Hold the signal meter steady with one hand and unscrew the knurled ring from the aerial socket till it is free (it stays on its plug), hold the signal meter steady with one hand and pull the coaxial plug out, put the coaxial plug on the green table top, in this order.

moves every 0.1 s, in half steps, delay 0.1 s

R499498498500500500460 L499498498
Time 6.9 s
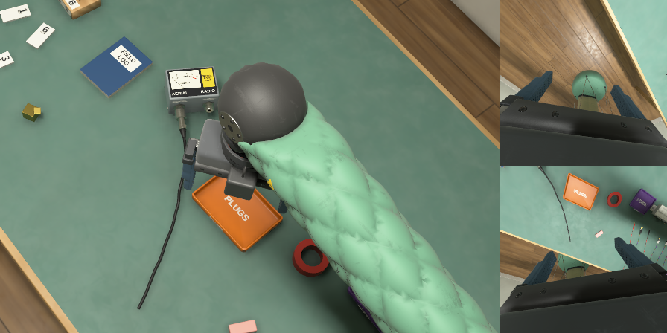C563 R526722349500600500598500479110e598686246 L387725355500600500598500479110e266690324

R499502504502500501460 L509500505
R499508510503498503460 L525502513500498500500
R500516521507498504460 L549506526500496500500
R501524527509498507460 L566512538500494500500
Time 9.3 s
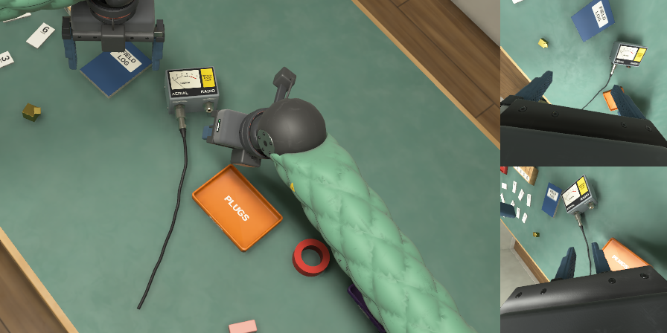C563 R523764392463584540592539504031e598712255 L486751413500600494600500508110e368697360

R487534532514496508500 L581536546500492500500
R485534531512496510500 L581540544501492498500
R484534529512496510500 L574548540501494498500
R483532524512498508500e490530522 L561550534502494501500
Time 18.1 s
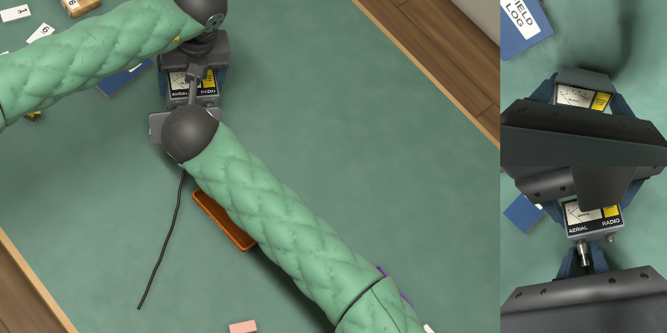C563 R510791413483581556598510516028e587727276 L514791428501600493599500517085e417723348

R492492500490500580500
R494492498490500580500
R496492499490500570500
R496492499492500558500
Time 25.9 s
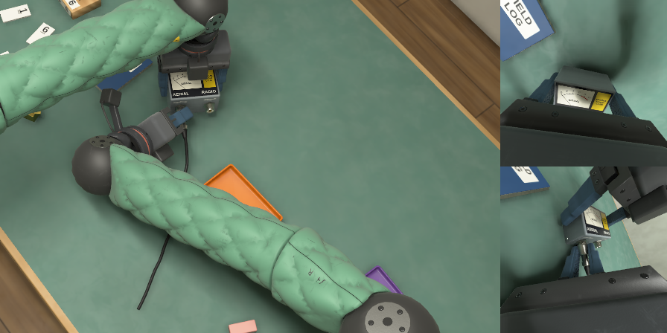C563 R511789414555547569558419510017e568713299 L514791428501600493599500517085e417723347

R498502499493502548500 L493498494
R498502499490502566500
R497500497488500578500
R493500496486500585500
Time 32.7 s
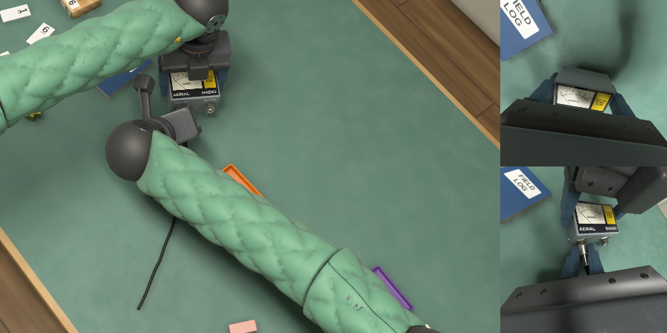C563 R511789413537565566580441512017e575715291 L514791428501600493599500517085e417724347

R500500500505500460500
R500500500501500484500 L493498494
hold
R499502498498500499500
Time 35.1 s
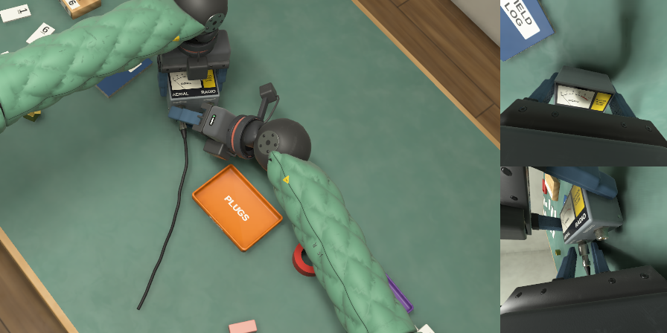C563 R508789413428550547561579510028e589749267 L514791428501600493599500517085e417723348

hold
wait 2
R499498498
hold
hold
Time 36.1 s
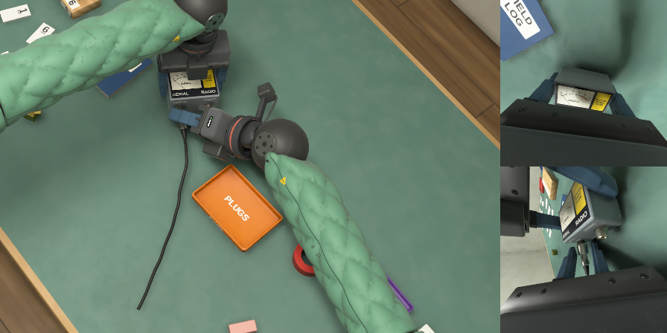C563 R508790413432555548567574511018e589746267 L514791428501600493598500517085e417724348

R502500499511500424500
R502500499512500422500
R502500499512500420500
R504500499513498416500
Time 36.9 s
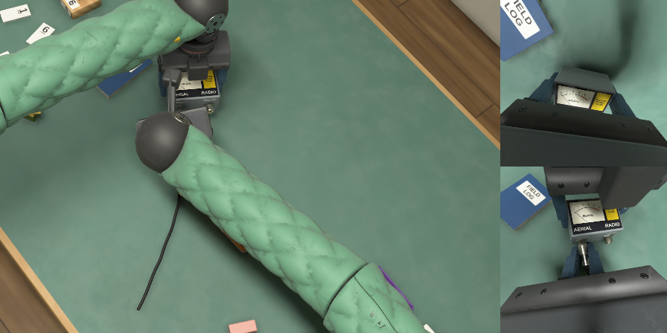C563 R510790413518575563593465515017e580717285 L514791428501600493599500517085e417723347

R502496501510500430500
R500496500507500446500
R501498498505500466500
R499498498501500488500 L493498494
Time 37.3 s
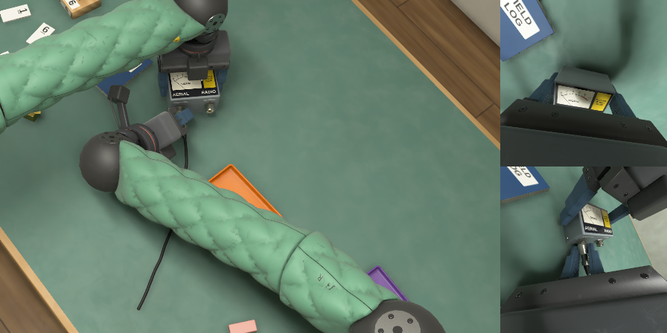C563 R511789413554549569560421509017e568712298 L514791428501600493599500517085e417723348

hold
L495498495
hold
hold
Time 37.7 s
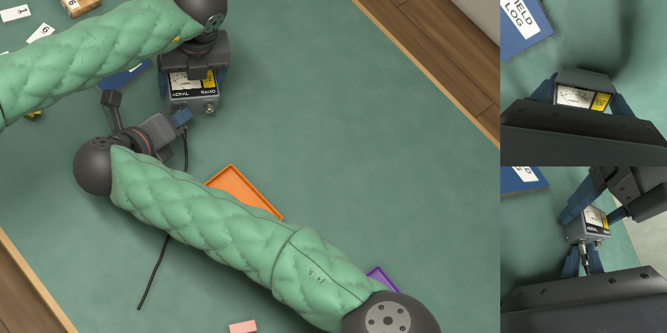C563 R511789413555547569558419510017e568712299 L514791428501600493599500517085e417724348

R498500499497500510511 L493498494
R496500499495500524500
R496500499493500548500
R494498498489500568500
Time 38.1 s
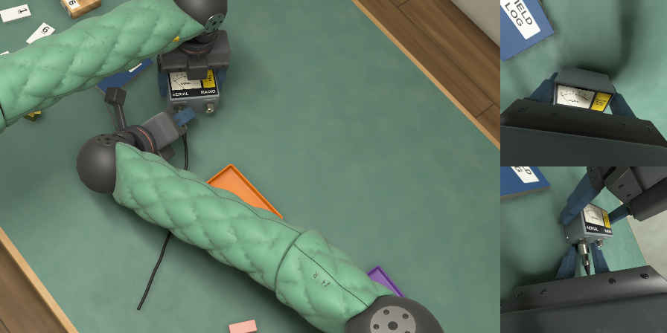C563 R511790413551553568565424511028e570713297 L514791428501600493598500517085e417724348

R497498497488500580500 L495498495
R494498498486500585500
R492496498485500587500
R492494500487500588500
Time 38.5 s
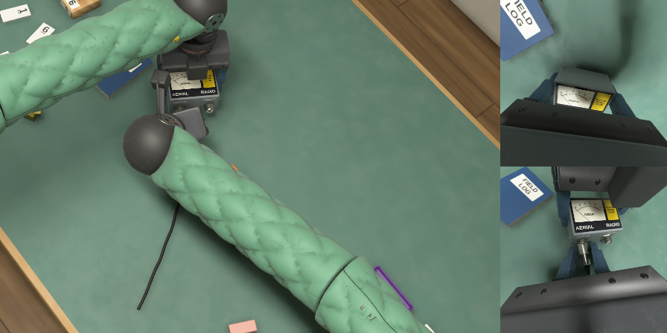C563 R510791413514578561594470516028e581718284 L514791428501600493599500517085e417724347

R492492500489500584500 L493498494
R494492498488498580500
R494492498488498580500
R494492500490500580500
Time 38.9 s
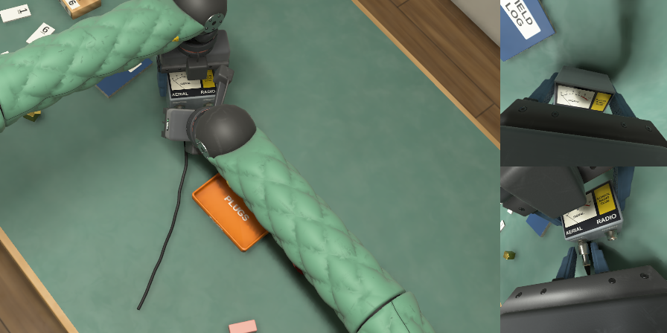C563 R509790413459575552591539515028e589732272 L514791428501600493598500517085e417724348

R496492501491500568500
R496494499492500558500
R496494499495500538500
L495498495
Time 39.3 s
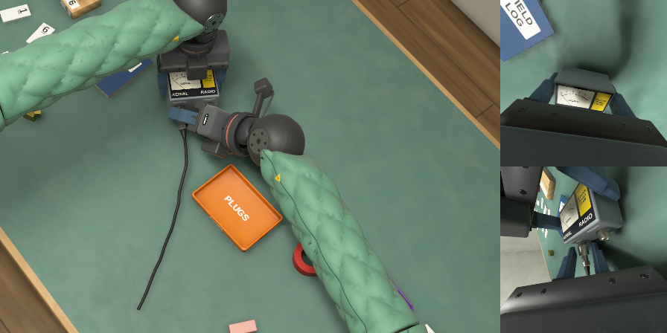C563 R509789413431555548566574511028e589745268 L514791428501600493599500517085e416723348

R496494499
hold
R499498498500500500472
R499498498502500494500
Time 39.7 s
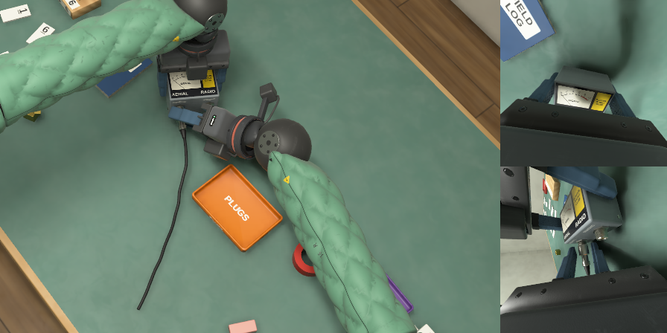C563 R508789413428550547561579510028e589748267 L514791428501600493599500517085e417724348

R499498498503500482500
R498500499505500460500
R500502500510500436500
R501504498513500425500
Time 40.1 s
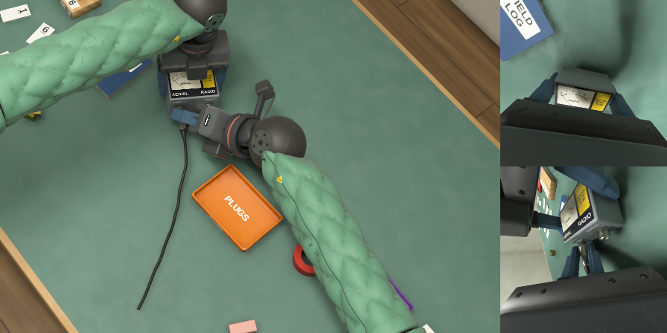C563 R509789413436559549572569512017e589742268 L514791428501600493599500517085e417724348

R501504498512500420500
R502504499510498420500e471448552
R502504499511498418500
R504504499512498414500
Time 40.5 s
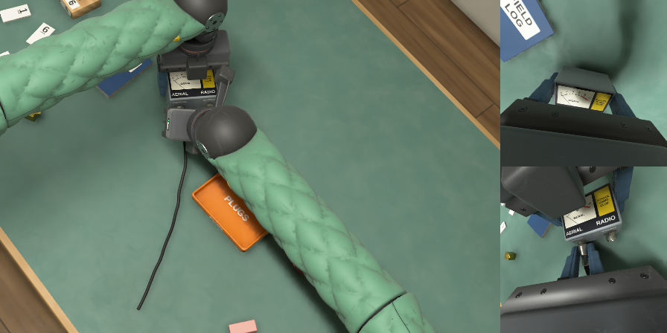C563 R509790413483580557598510516017e586722278 L514791428501600493599500516085e418723347

R504504499512498414500
R502502499511500418500
R502502499511500418500e434478577
R502500501508500427500
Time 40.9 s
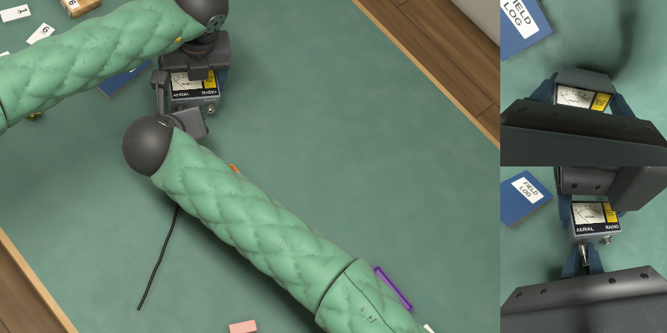C563 R511790413527571565588454514017e579717287 L514791428501600493599500517085e418723347

R500500500506500441500
R500502500503500461500
R501502498
L491498495
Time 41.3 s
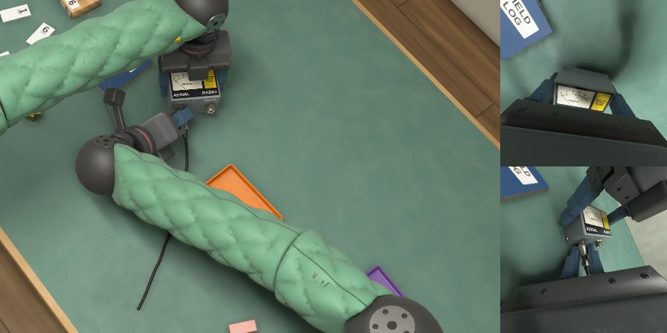C563 R511789413555547569558419509017e568712298 L514791428501600493599500517085e418724347

R501502498498500499500
L491498495
R498502499 L491498495
R498502499496500505511
R498502499496500515500
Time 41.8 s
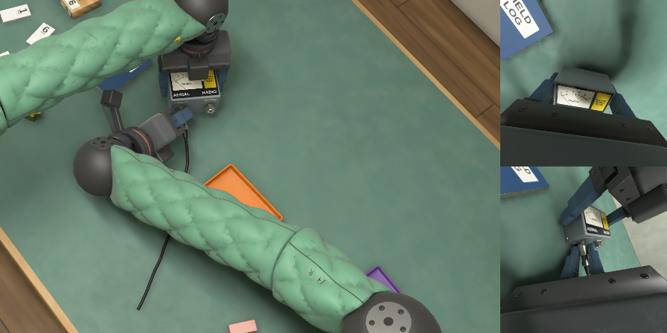C563 R511789413554547569558419509017e569712298 L514791428501600493598500517085e418724347

R498504499494500536500
R496502499490500557500
R494500498487500573500
R492498498487500582500
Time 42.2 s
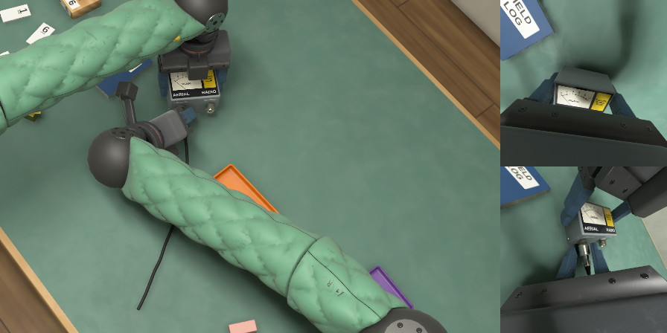C563 R511790413540563566577437513028e574714293 L514791428501600492598500517085e417724347

R493496496486500585500
R494494498485500587500
R492494498486500585500 L493498496
R492494498489500584500
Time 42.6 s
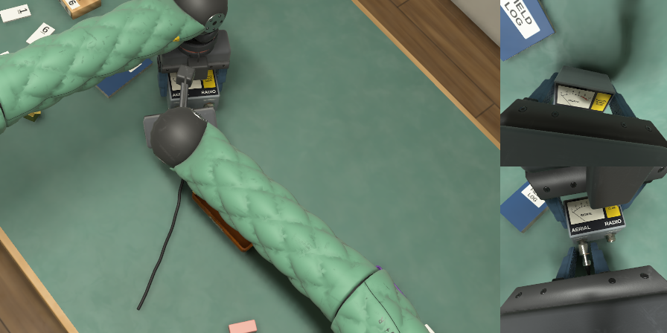C563 R510791413489581557599502516028e586723277 L514791428501600493599500517085e417724347

R494492498489500582500
R494492498488498578500
R496492499489500574500
R496494499492500564500
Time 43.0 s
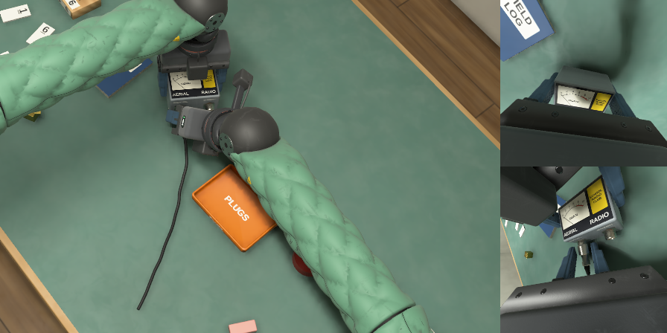C563 R509790413445567550581557513028e590738269 L514791428501600493599500517085e417724348

R496494499495500548500
R496494499499500527500e482568503
hold
hold
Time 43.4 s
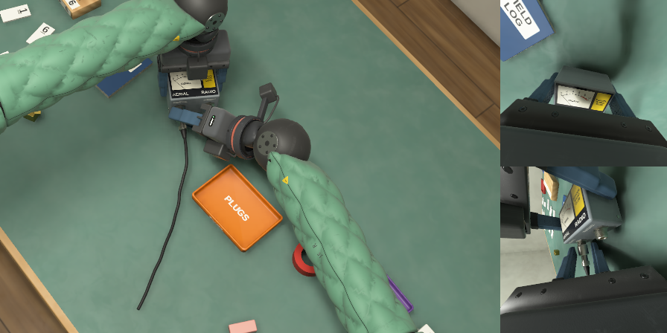C563 R509790413428551548562578510028e589749267 L514791428501600492599500517085e417724348

R496494499500500500500 L493498494
hold
hold
hold
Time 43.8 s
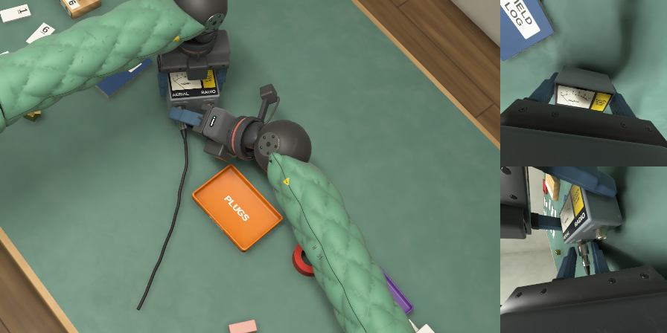C563 R508789413428550548561579510028e589750267 L514791428501600493598500517085e417724348

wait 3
R498496499501500490472
R498496499505500474500
R498496499507500452500
R501500498510500434500
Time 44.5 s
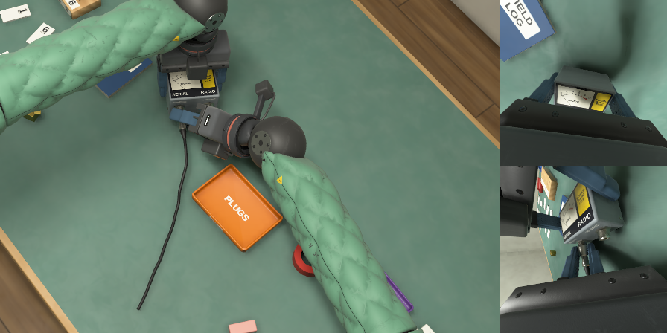C563 R508790413438561549574566512017e589742269 L513791428501600492599501517085e417724348

R502502499511500424500
R503502497512500422500
R503502497513498418500 L495498496
R505502497511498416500
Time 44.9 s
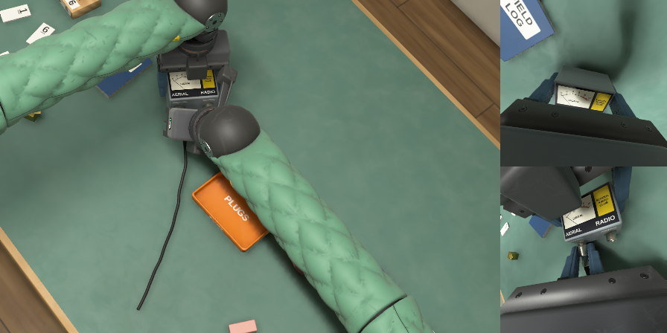C563 R509790413474579556597520516017e588728274 L514791428501600492599500516085e417724347

R504500499512500414500e454458566
R502500499512500414500
R502500499511500418500
R502498499511500418500 L493498496
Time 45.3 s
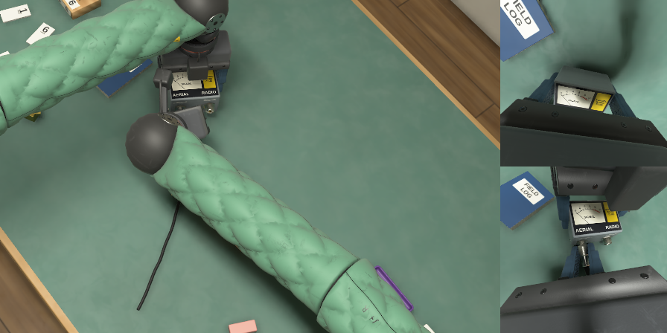C563 R510790413525572564589457514017e580718285 L514791428501600493599500516085e417724347

R502498499509500432500
R501498498505500445500
R501500498503500468500 L493498494
R499500498
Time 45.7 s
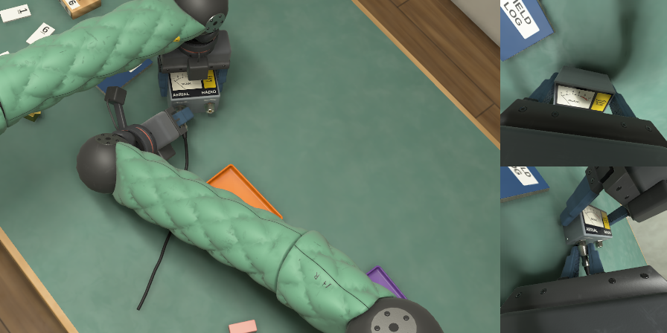C563 R511789414553549569560421510017e570713297 L514791428501600493599500517085e417724347

R499500498499500498500
hold
R499500498498500499511
R499502498498500508500 L493498496
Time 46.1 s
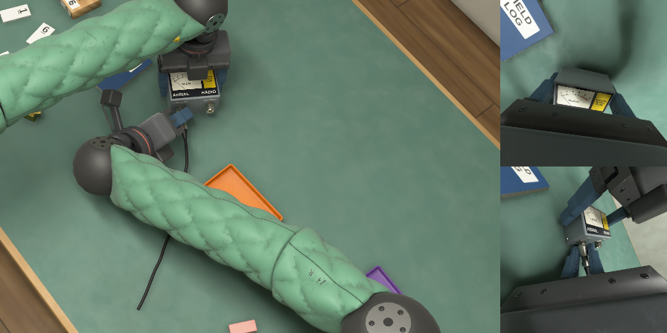C563 R511789414555547569558419510017e568713298 L514791428501600493599500517085e417724347

R497502497496500520500
R497500497492500543500
R494500498488500565500
R494498498486500577500 L493498494
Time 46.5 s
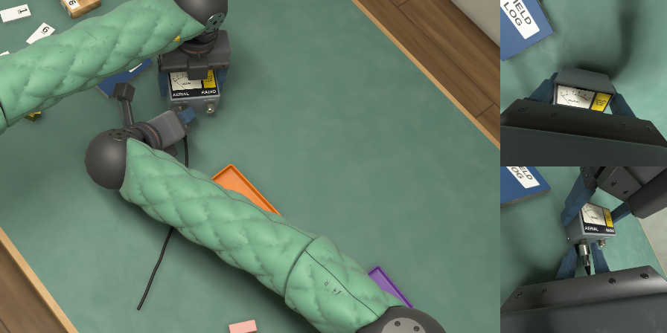C563 R511790413542561567575435513028e572714295 L514791428501600492599500517085e417724347

R492498498487500584500
R494498498486500585500
R494496498486500585500 L493498496
R492494498488500586500
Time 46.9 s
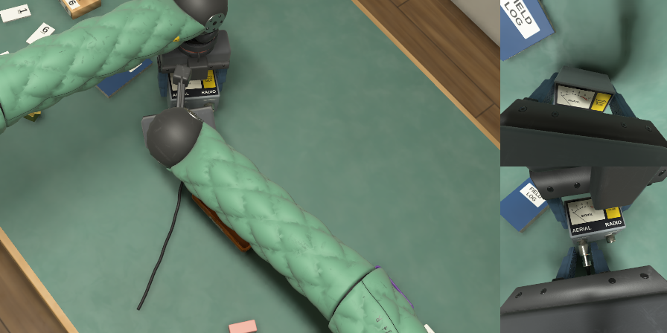C563 R510791413498581559598490516028e583720282 L514791428501600493598500517085e417724348

R492494498489500584500
R494494498488498580500
R494492500488498578500
R496492499489500574500
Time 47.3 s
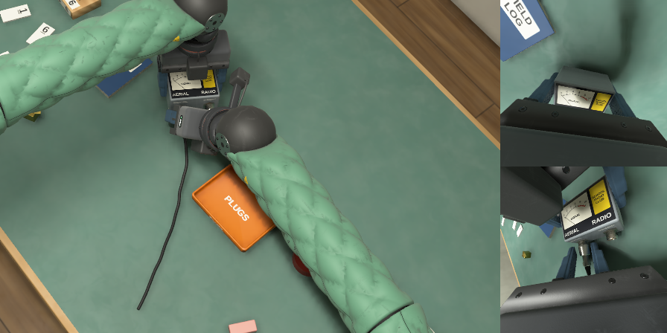C563 R509790413446568550582555513028e589736271 L514791428501600492599500517085e417724347

R496494499493500560500
R496494499497500541500
R496496499499500518500
hold
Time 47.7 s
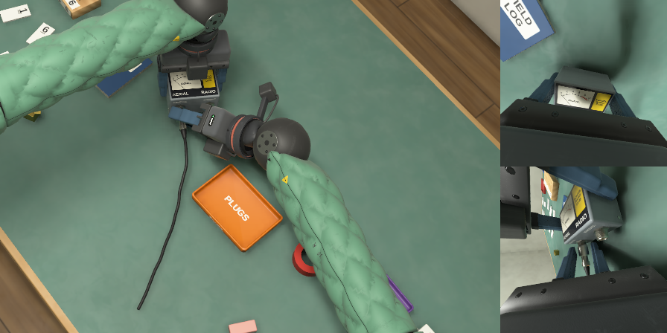C563 R509789413428550548561578510028e589749267 L514791428501600493599500517085e417724348

L493498494
hold
hold
R499498498501500490472
R499498498503500476500
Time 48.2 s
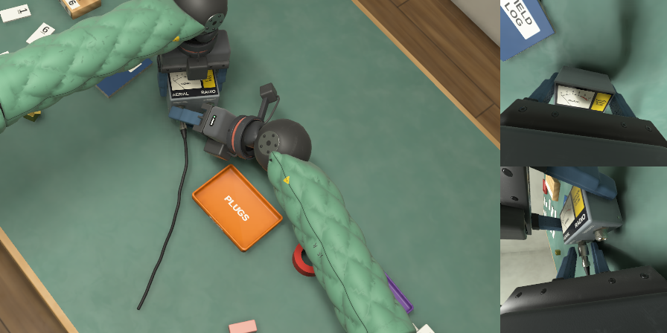C563 R509790413428551548562578510028e589748267 L514791428501600493599500517085e417724348

R499498498507500452500
R499500498511500432500
R502502499512500422500
R502502499512500422500
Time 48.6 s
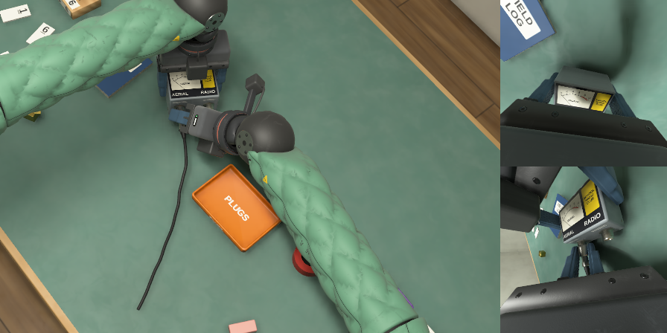C563 R509790413452571552587548515017e589731272 L514791428501600492599500517085e417724347

R502502499512500420500
R504502499511500416500
R504502499511498416500
R504502499512498414500
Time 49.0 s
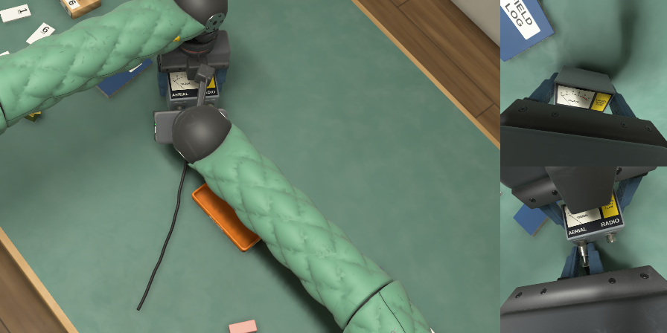C563 R510790413494580559599496516017e585721279 L514791428501600493599500516085e417724347

R504500499511500416500
R502500499511500418500
R501500498509500432500
R501500498505500445500
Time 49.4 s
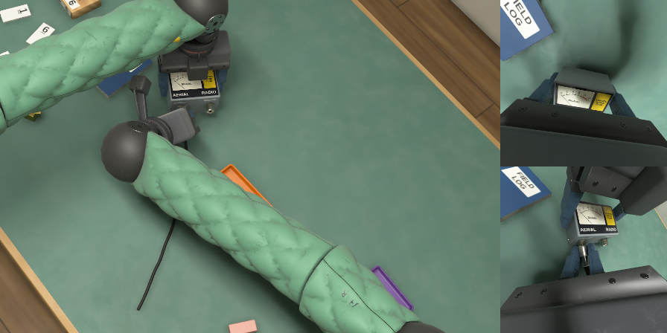C563 R511790413544559568573432511017e572714295 L514791428501600493599500517085e417724348

R499500498503500468500
L493498494
R499502498
hold
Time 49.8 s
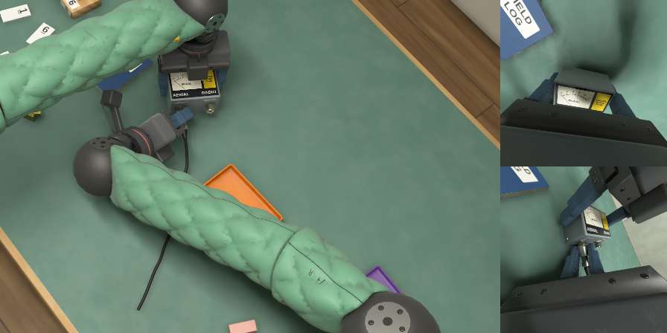C563 R511789413555547569558419509017e568713298 L514791428501600493598500517085e417724348

R499502498498500501511
R496502499495500509500 L493498496
R496502499495500519500
R496502499492500541500
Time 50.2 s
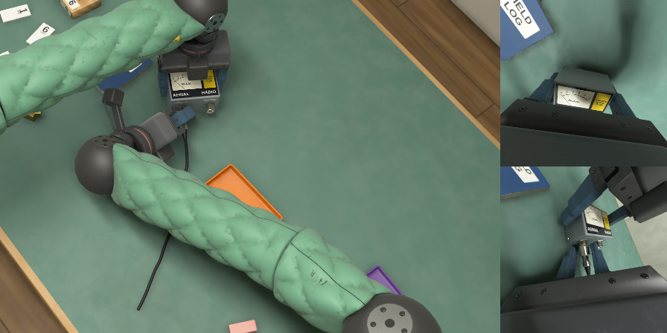C563 R511790414551552568563423511028e570713297 L514791428501600492599500517085e417724347

R495502496490500564500
R495500496488500580500
R495498496487500584500
R492496498486500585500
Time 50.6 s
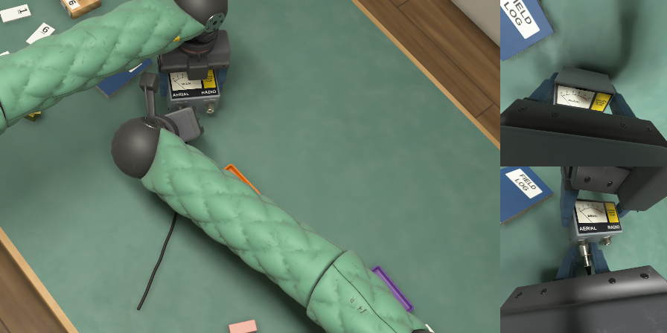C563 R510791413522574563590460515028e578716288 L514791428501600492599500517085e417724347

R492496498485500587500
R492494498486500585500 L493498496
R494492498489498584500
R494492498490498578500
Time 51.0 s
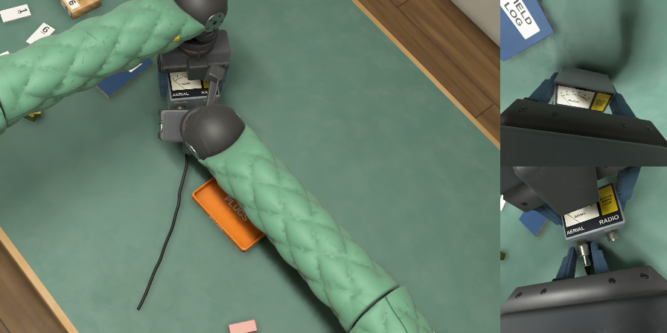C563 R509790413467578553594530516028e588727274 L514791428501600492599500517085e417724347

R494494498488500578500
R496494499490500572500
R496494499491500560500
R496494499494500542500
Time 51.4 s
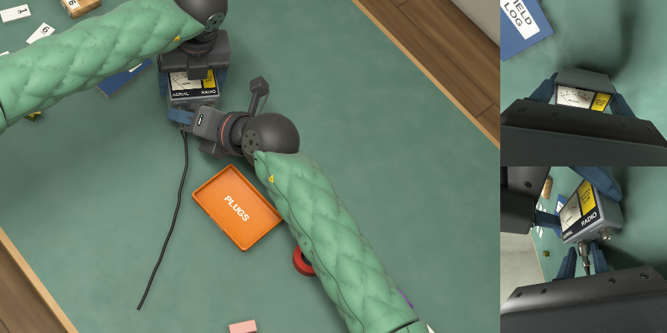C563 R509790413435558549571569511028e590740269 L514791428501600492599500517085e417724347

R496496499498500520500e485556502
hold
L493498494
hold
